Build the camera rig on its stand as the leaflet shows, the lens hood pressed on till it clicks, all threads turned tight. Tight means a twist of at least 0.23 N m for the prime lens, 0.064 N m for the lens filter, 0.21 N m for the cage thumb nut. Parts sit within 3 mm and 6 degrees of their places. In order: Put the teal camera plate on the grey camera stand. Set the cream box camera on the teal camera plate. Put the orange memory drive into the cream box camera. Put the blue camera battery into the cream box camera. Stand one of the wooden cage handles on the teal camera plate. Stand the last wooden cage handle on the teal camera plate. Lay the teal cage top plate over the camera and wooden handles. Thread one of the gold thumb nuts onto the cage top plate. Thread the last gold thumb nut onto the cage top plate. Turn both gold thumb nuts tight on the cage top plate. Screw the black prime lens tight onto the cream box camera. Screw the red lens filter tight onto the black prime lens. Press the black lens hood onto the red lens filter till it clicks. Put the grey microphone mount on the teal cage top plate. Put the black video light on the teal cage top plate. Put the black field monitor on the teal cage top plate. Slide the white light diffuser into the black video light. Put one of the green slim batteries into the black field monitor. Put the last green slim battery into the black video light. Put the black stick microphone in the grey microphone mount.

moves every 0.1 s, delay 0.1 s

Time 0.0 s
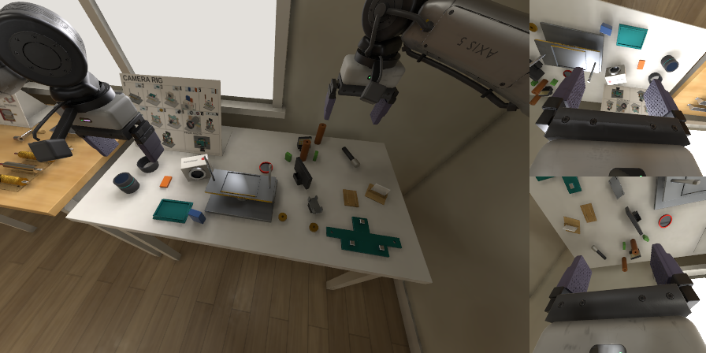C553 R551560343500600500401500516094e593528274 L435565320500600500401500515094e373533270

hold
R500498500 L500498500
R500494500e500494500 L500494500e500494500
R500489500e500488500 L500489500e500488500
R500484500e500483500 L500484500e500483500
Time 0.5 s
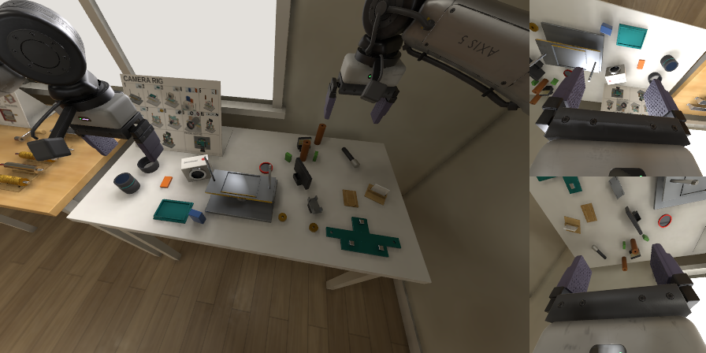C553 R551559343500600500401500516094e593529274 L435565320500600500401500515094e373534270

R500479500e499481500 L500479500e500481500
R500474500e498478500 L500474500e501478500
R500477500e499479500 L500477500e501479500
R500480500e500480500 L500480500e500480500
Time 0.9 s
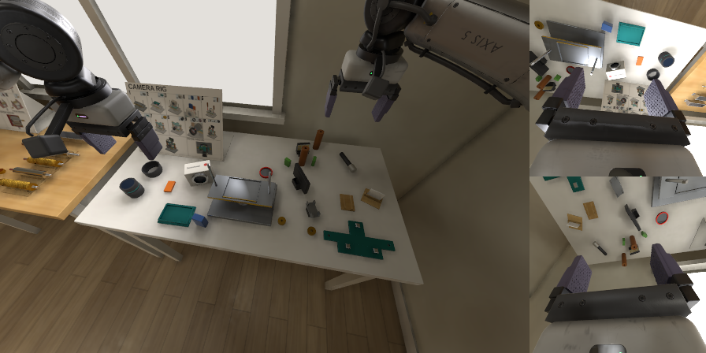C553 R551558343500600500401500516094e592529274 L435563320500600500401500515094e373533269

R500481500e500481500 L500481500e500481500
R500482500e500481500 L500482500e500481500
R500481500e500481500 L500481500e500481500
R500481500e500481500 L500481500e500481500
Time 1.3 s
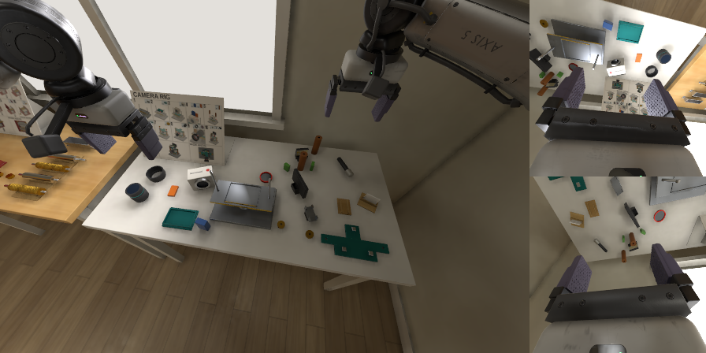C553 R551558343500600500401500516094e592529274 L435563320500600500401500515094e373533269

R500482500e500481500 L500482500e500481500
R500483500e501482500 L500482500e500482500
R500481500e500481500 L500481500e500481501
R500479500e500480500 L500480500e500480500
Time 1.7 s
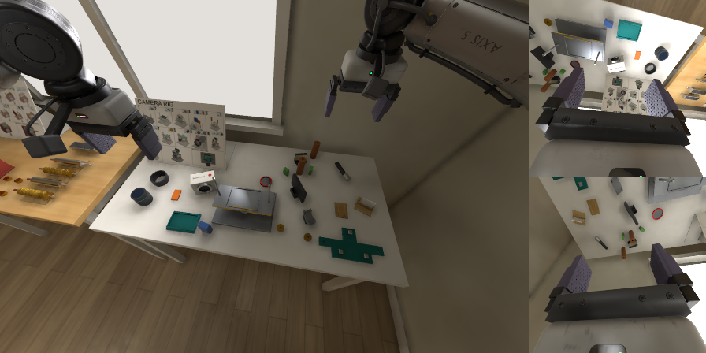C553 R551558343500600500401500516094e592529274 L435563320500600500401500516094e373533269

R500479500e500480500 L500479500e500480500
R500481500e500481500 L500480500e500480500
R500482500e500481500 L500482500e500481500
R500482500e500481500 L500482500e500481500
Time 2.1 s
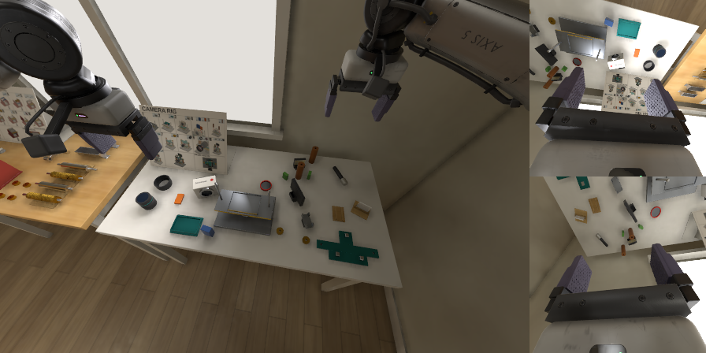C553 R551558343500600500401500516094e592529274 L435563320500600500401500515094e373533269

R500480500e500481500 L500481500e500481500
R500482500e500481500 L500482500e500481500
R500483500e501482500 L500483500e500482500
R500486500e502483501 L500486500e499483501
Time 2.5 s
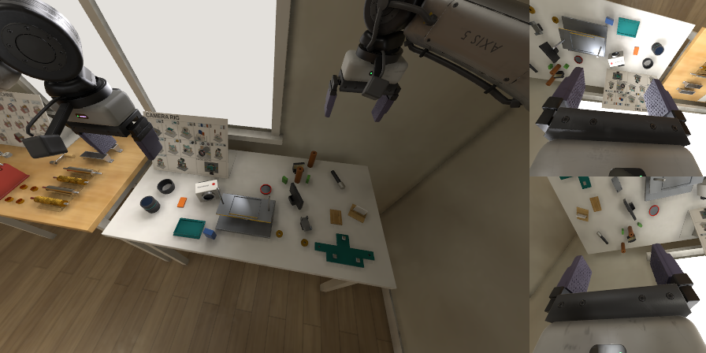C553 R551558343500600500401500516094e592529274 L435563320500600500401500515094e373533269

R500491500e502488501 L500491500e499488501
Re501495500
hold
R500499500 L500499500
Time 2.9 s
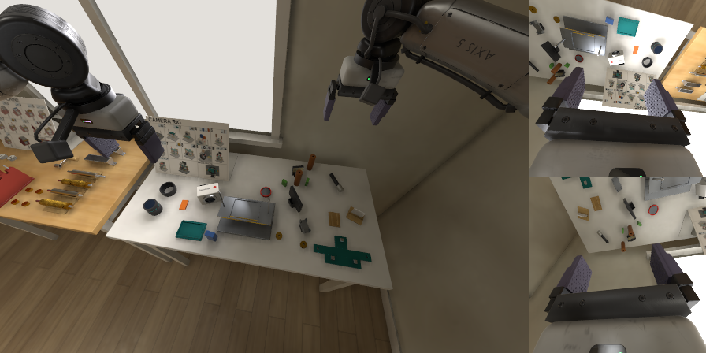C553 R551560343500600500401500516094e593529274 L435565320500600500401500515094e372533270

hold
hold
L499514500500501500493
L498530501500504500500
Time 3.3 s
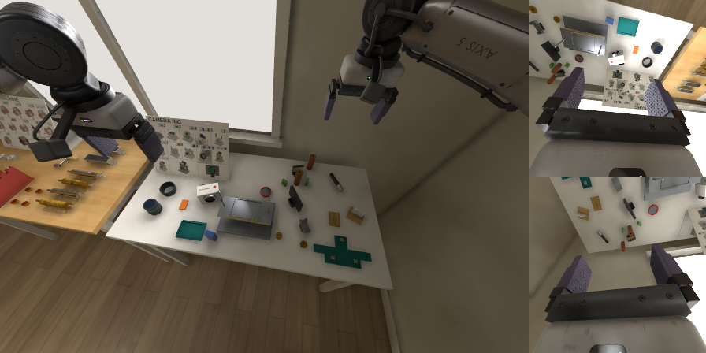C553 R551560343500600500401500516094e593528274 L435566320500600500401500516094e372533270

L497544502500511500500
L496553503500518500500e493521503
L496559503500523500500e493522503
L496560503500526500500e495524505
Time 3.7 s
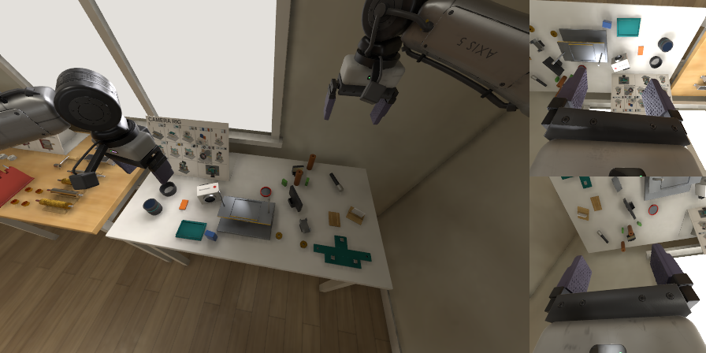C553 R551560343500600500401500516094e593528274 L434590321500600500408500540087e369543271

L496560502500527500500e496523505
L496560502500528499500e498521505
L496560503501528499500
L496560503501527500500
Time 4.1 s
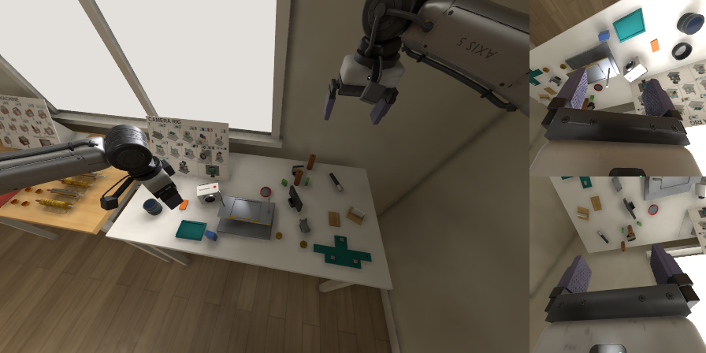C553 R551560343500600500401500516094e593528274 L432613322500600499429500571087e368551273

L496560503500527500500
L497560503500527500500
L496560503501527500500
L496560503501527500500
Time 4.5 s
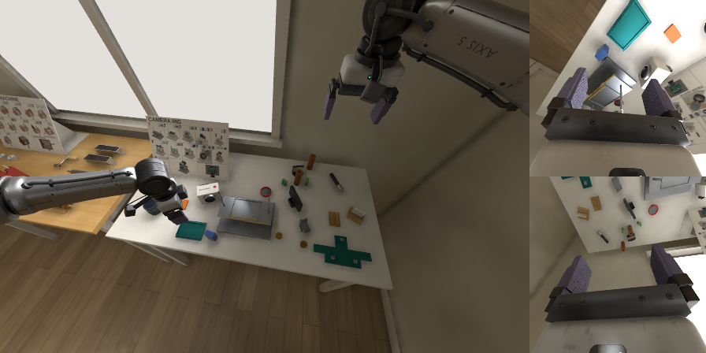C553 R551560343500600500401500516094e593528274 L431640323500600500464500593087e370561278

L496559503500527500500
L496559503500526500500
L497558503501521500500e511534509
L497554503501515500500e511534507
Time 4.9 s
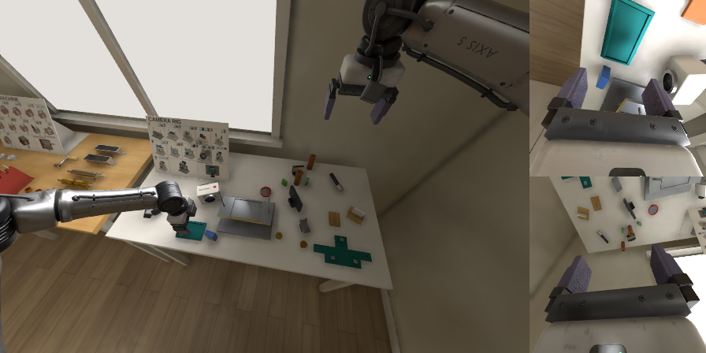C553 R551560343500600500401500516094e593528274 L429666324500600499503501600087e374573283

L498542502500508500500
L499528502
L499513501
L500504500
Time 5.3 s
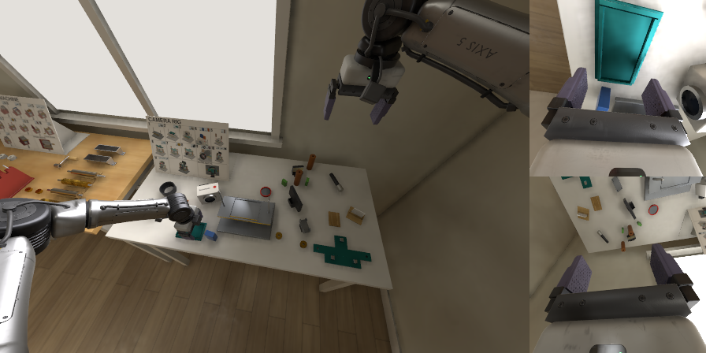C553 R551560343500600500401500516094e593528274 L428683325500600499514501599087e379585286

hold
hold
L500508500
L500516500501500500500
L500519500
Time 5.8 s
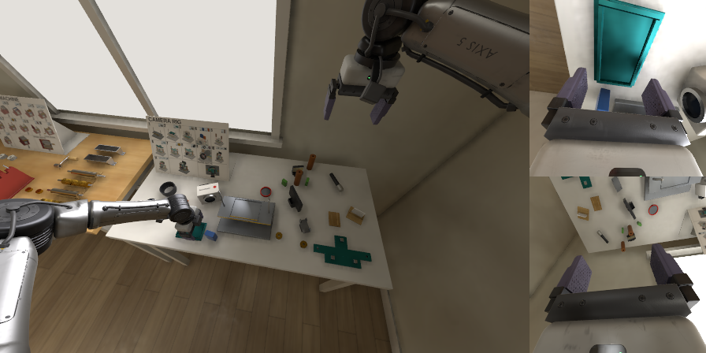C553 R551560343500600500401500516094e593528274 L428685325500600500513500599087e380586286

L500516500
L500509500
hold
hold
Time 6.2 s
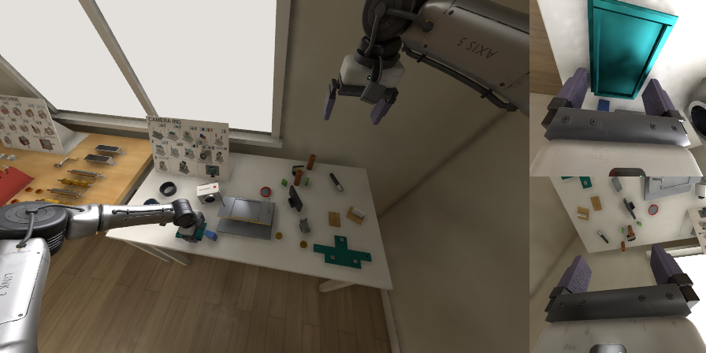C553 R551560343500600500401500516094e593528274 L428691325500600500513500599087e382590287

L500500500500500500460
L500500500500500500460
L500500500500500500460
L500500500500500500460
L500500500500500500460
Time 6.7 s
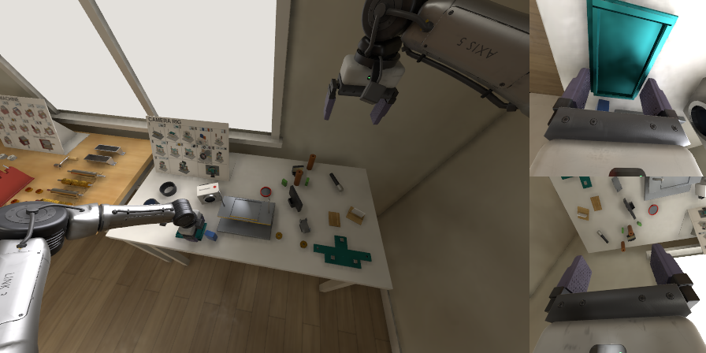C553 R551560343500600500401500516094e593528274 L428691325500600501513499599075e382590287

L500500500500500500460
L500500500500500500490
L500500500500500500490
L500500500500500500490
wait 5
L500486500
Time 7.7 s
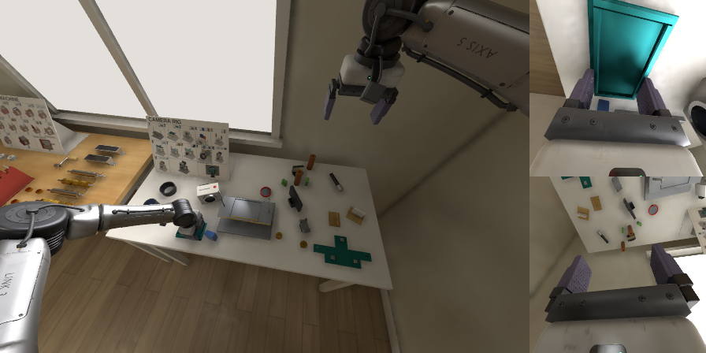C553 R551560343500600500401500516094e593528274 L428691325500600501513499599066e382590287

L500471500e490482496
L500455501e487474494
L502445501e485473491
L509441503499501500500e488471493
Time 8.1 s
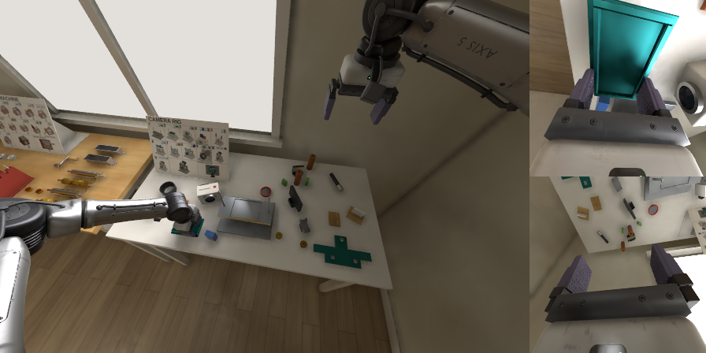C553 R551560343500600500401500516094e593529274 L428677325500600501513499599066e378583285

L515443504e495473498
L524446506
L531449508
L539455510500501500500
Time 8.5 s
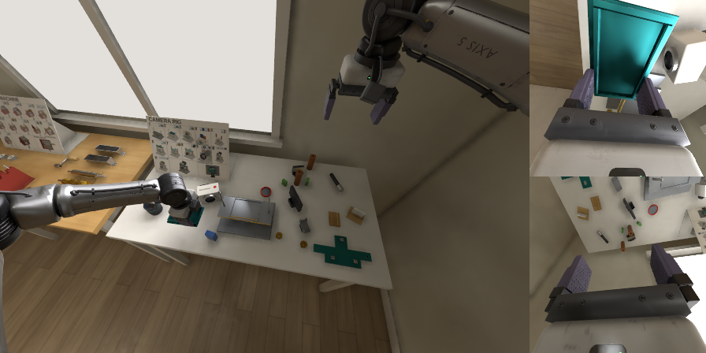C553 R551560343500600500401500516094e593528274 L436653327500600500514500599066e375572284

L545461512
L550468513e535485526
L552472513500501500500e539485526
L553475514e543487525
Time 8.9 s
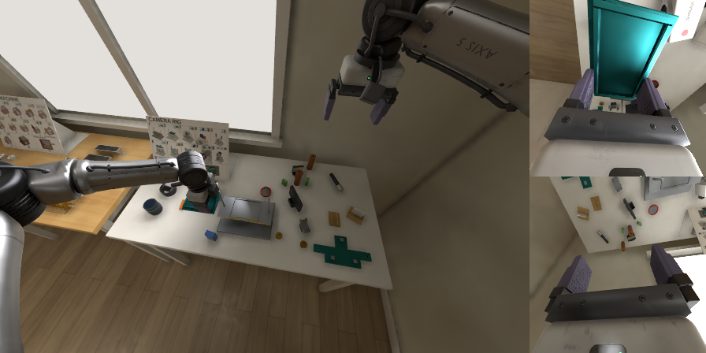C553 R551560343500600500401500516094e593528274 L456636332500600500515500599066e386565293

L553481514e545491523
L549490512e544497520
L543501510e540501516
L535515509501501500500
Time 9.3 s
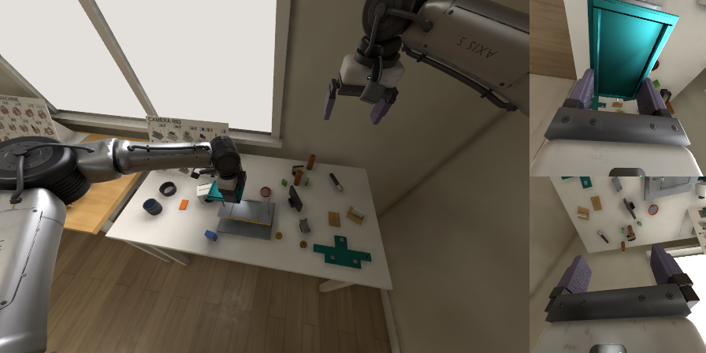C553 R551560343500600500401500516094e593528274 L478630338500600500516500599066e405561303

L527528507
L518543505
L511553503
L504556501e516531503
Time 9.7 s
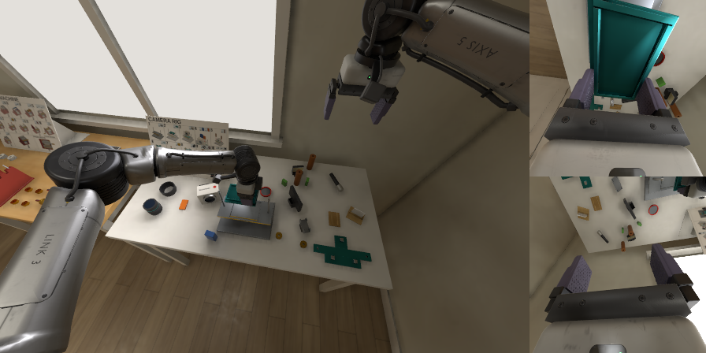C553 R551560343500600500401500516094e593528274 L489644341500600500517500599066e419568308

L500552500e512528501
L498540500e508523500
L498527500
L499512500
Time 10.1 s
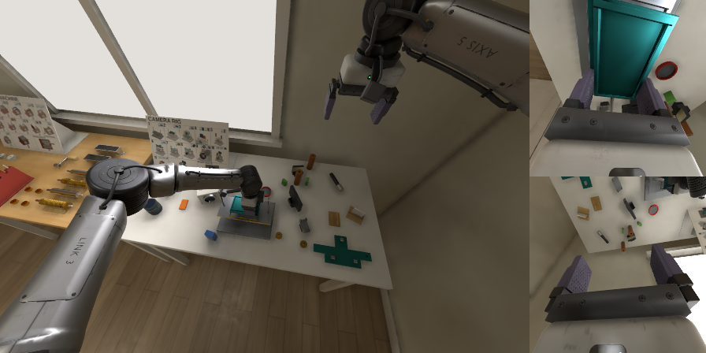C553 R551560343500600500401500516094e593528274 L490664341500600500517500599066e424580308

hold
hold
hold
hold
L500504501
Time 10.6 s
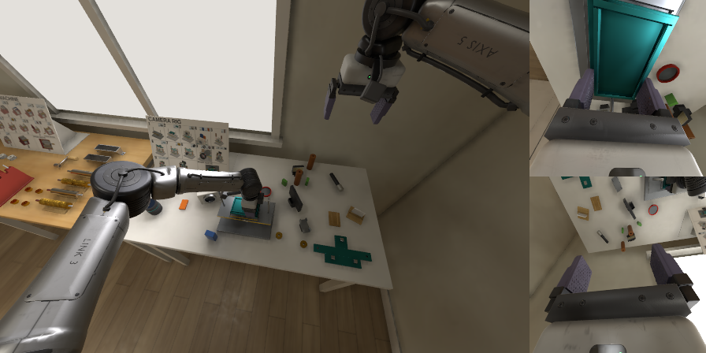C553 R551560343500600500401500516094e593528274 L490666340500600501517499599066e425582308

L499509501499500501500
L500511500
L500511499
L500507500
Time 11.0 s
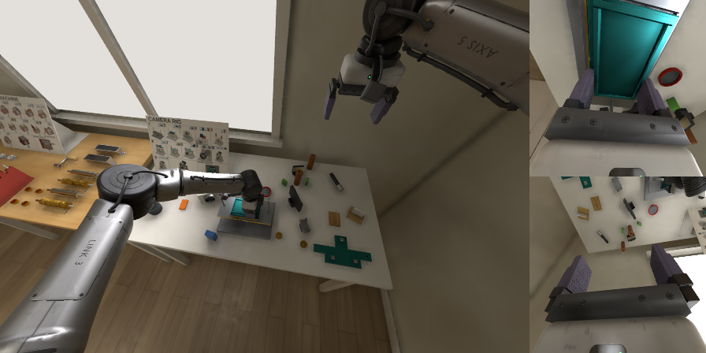C553 R551560343500600500401500516094e593528274 L490670341499600500516500599067e426585308

hold
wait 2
L500501500500501500510
L500501500500501500509
hold
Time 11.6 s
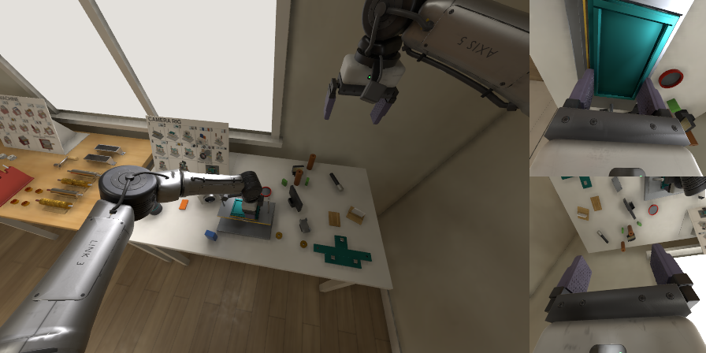C553 R551560343500600500401500516094e593528274 L489671341499600500516500599066e426586308

hold
hold
hold
L501494500500499500500
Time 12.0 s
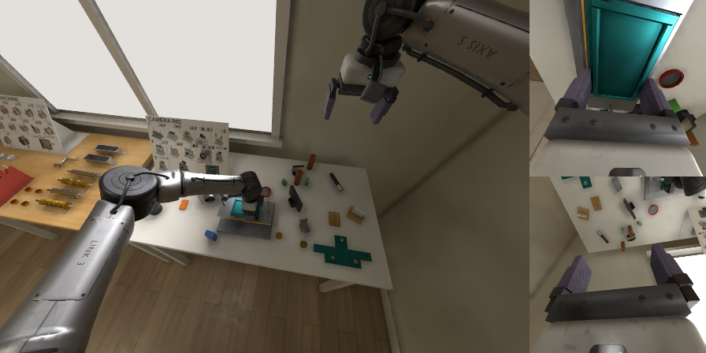C553 R551559343500600500401500516094e593528274 L489671341499600500517500599076e426586308

L501485500500497500500
L499476500500494500500
L497470500500490499500e491480501
L495472499500490499500
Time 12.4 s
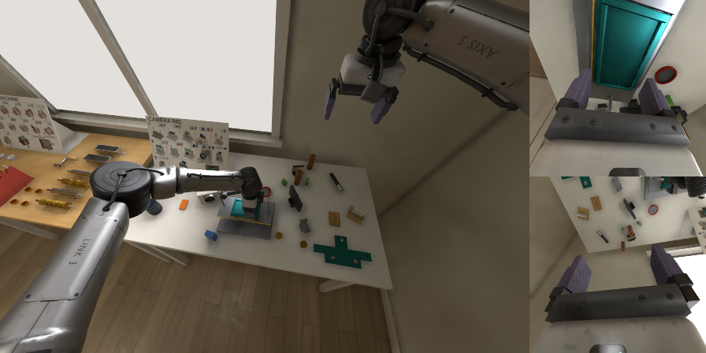C553 R551560343500600500401500516094e593528274 L489664340500600500510500599075e424583308

L494478499500494500500
L494486499
L497494499
hold
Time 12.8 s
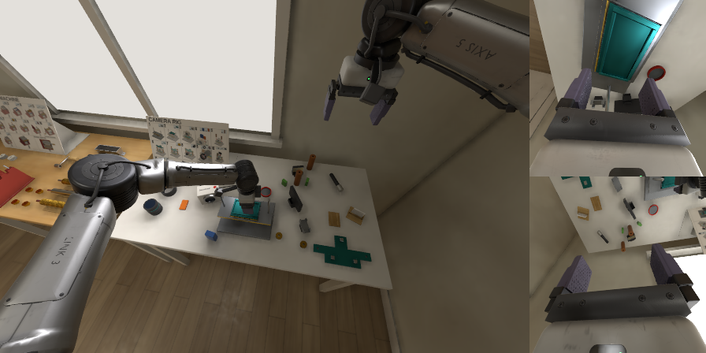C553 R551560343500600500401500516094e593529274 L487656340500600500502500600075e420577308

L500500500
hold
B504500503
B514500512
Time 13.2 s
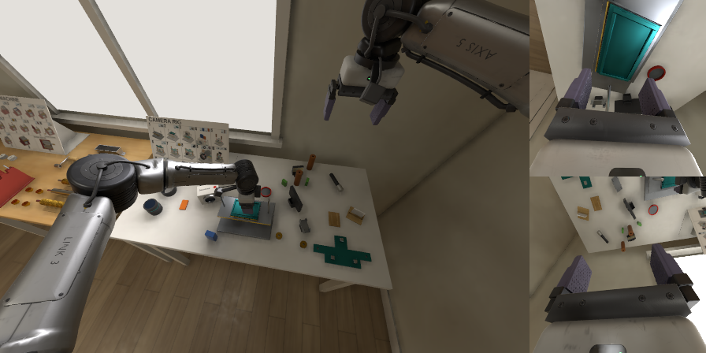C553 R551560343500600500401500516094e593529274 L487656340500600500502500600075e420576308

B528500524
B542499535
B552497543
B557496547
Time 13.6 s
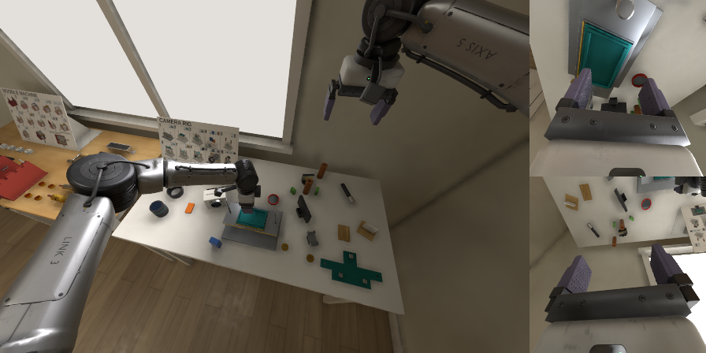C553 R551560343500600500401500516094e593529270 L487656340500600500502500600075e421576306

B557494548
B553492545
B545492539
B533493529
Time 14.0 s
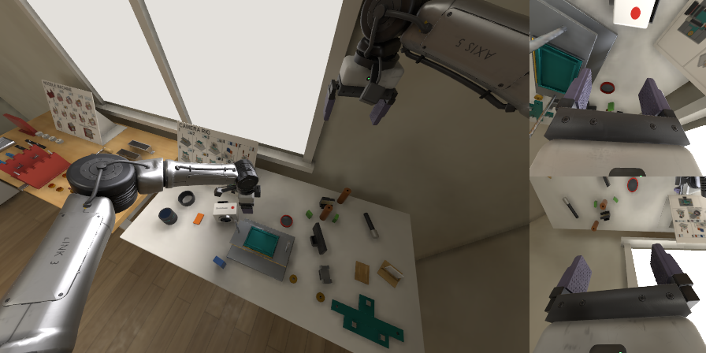C553 R551560343500600500401500516094e593529270 L487656340500600500502500600075e420576306

B519495517
hold
hold
hold
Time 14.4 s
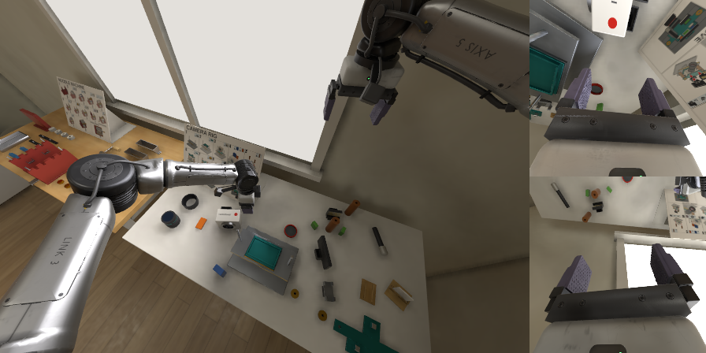C553 R551560343500600500401500516094e593529274 L487656340500600500503500600075e420576308

hold
hold
hold
hold
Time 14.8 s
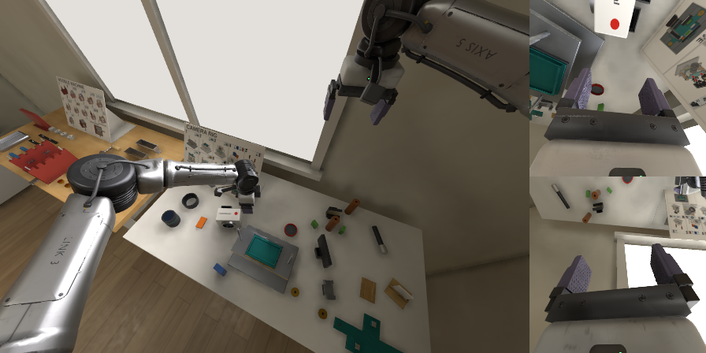C553 R551560343500600500401500516094e593529274 L487656340500600500503500600075e420576308

L488503497500500500509
L474508495
L461513492
L457516490
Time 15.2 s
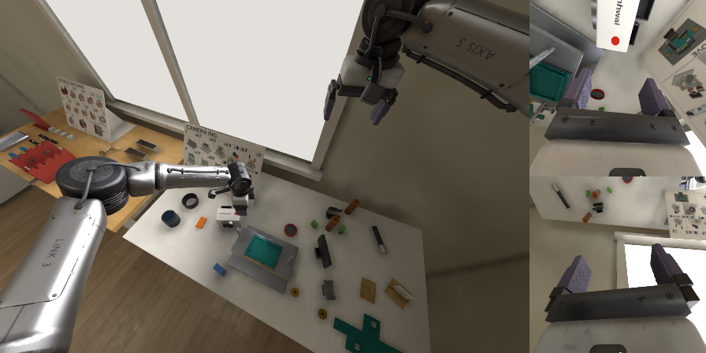C553 R551560343500600500401500516094e593529274 L479658339500600500503500600077e415577307

L462518491e471504489
L471519493e481504492
L484518497
L494516499
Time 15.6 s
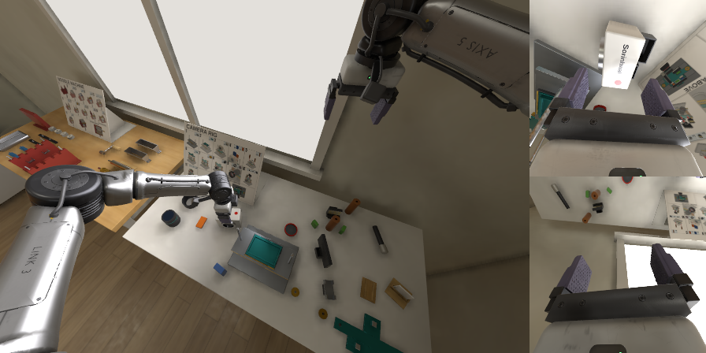C553 R551560343500600500401500516094e593528274 L465665335500600500503500600084e403578302

L498510500
hold
L500500500
hold
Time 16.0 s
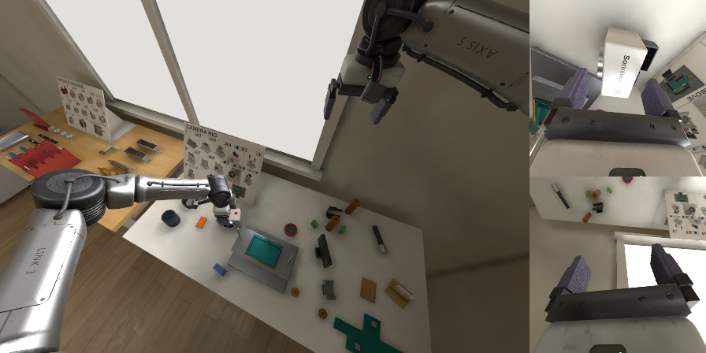C553 R551560343500600500401500516094e593528274 L464669335500600500503500600084e402581302

hold
hold
L500510500
L500521499
L500524498
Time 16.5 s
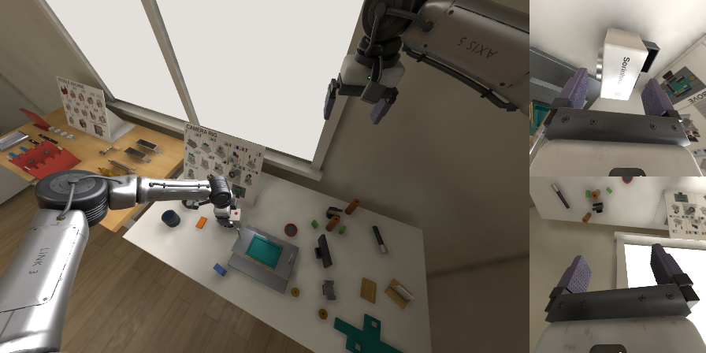C553 R551560343500600500401500516094e593528274 L464672335500600500502500600084e403582302

L500521499
L500513501
hold
hold
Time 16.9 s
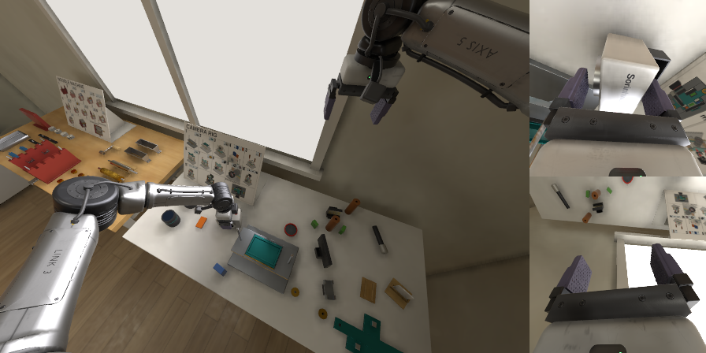C553 R551560343500600500401500516094e593528274 L464679335500600500502500600084e405588302

L500499500500500500460
L500500500500500500460
L500500500500500500460
L500500500500500500460
L500500500500500500460
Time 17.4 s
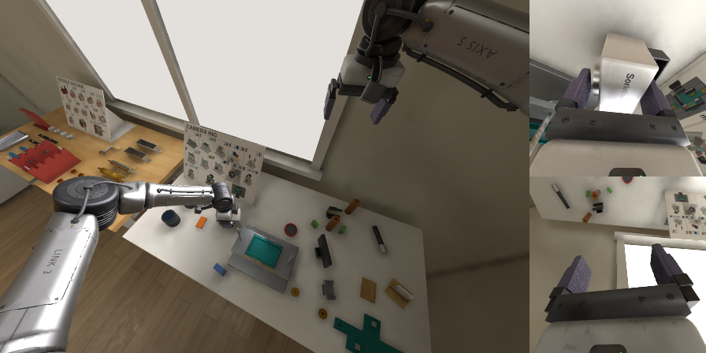C553 R551560343500600500401500516094e593528274 L464679335500600500503500600072e405588302

L500500500500500500460
L500500500500500500490
L500500500500500500490
L500500500500500500490
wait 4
L500486500
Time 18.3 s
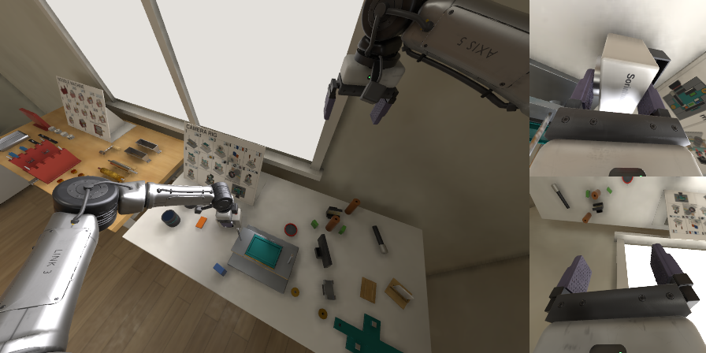C553 R551560343500600500401500516094e593528274 L464679335500600500503500600064e405588302

L500471500e493481500
L500454502500502500500e490470500
L500443502500504500500
L501439501500505500500
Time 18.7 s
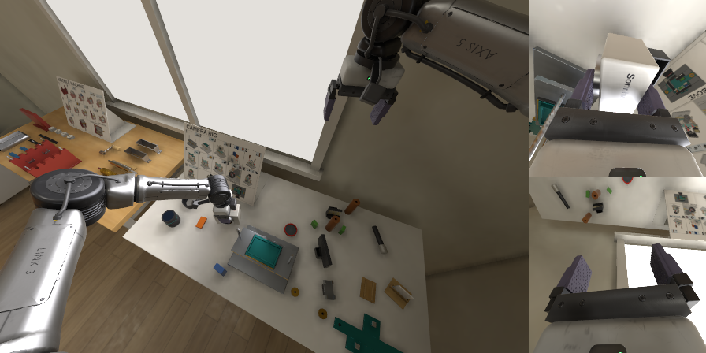C553 R551560343500600500401500516094e593528274 L464666335500600500505500600064e402581302

L502439499500506500500
L506440496500507500500e492468496
L510442492500507500500e497467497
L517448485501507500500e500472498
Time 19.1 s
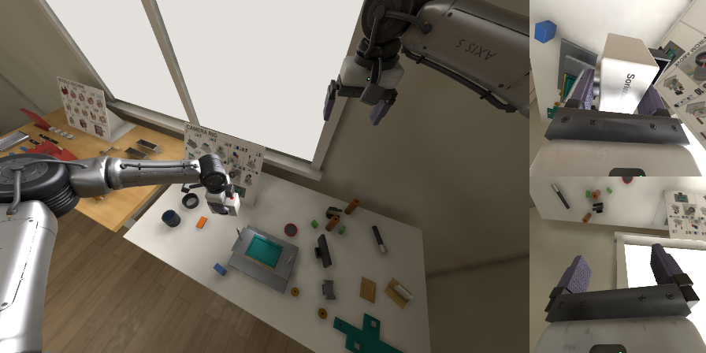C553 R551561343500600500401500516094e593529274 L465641333500600500514500599064e397568300

L524456477500507500500e507478501
L532465471500507499500e513480504
L537475466500507500500e522485508
L540486461500507500500e527489510
